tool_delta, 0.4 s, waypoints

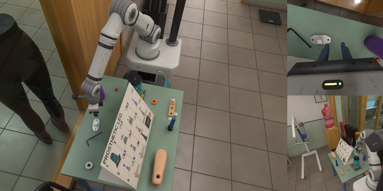R -195 1043 594, -1 100 1, -10 -1 99, 34. Base. Camera 1105, 5 82 56, 100 -6 0

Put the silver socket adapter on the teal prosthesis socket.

R514454512500499510500 B500500500
